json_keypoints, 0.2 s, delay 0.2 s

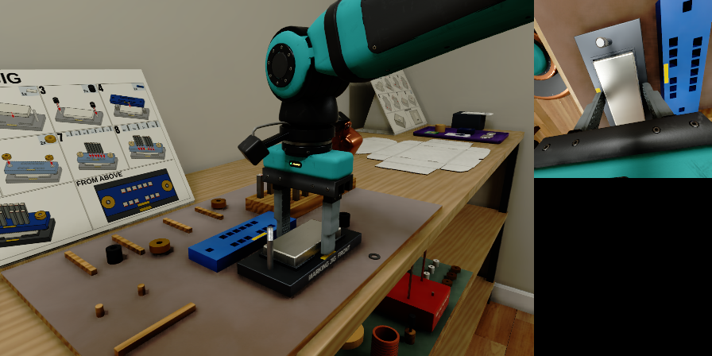R 532 -118 42, 0 0 -100, 100 -3 0, 62. Camera 287 272 258, 60 -75 -28, -79 -62 -1
{"arm": {"points": [531.6, -117.9, 161.8, 490.6, -116.9, 41.8, 572.5, -119.0, 41.8]}}

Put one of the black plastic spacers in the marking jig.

{"arm": {"points": [531.6, -117.9, 171.1, 488.1, -116.8, 51.2, 574.9, -119.0, 51.1]}}
